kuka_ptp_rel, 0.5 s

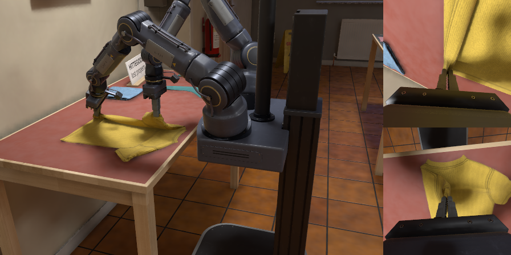R joints -34 44 -1 110 -25 41 55, 372 5 884, 0 0 -100, 1 100 0, 3. L joints -20 69 -10 64 13 26 8, 672 -38 842, 37 -36 -86, 0 92 -39, 4. Torso joints 522. Base. Camera -196 1183 1364, 31 -87 -38, -94 -33 -2

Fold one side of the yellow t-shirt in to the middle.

R: PTP_REL {A1 -2.67, A2 7.39, A3 -0.65, A4 -3.40, A5 -0.20, A6 -3.40, A7 3.31}
R: GRIP(4.9)
L: PTP_REL {A1 5.29, A2 -0.38, A3 5.54, A4 1.39, A5 1.37, A6 -2.10, A7 -4.86}
L: GRIP(5.2)
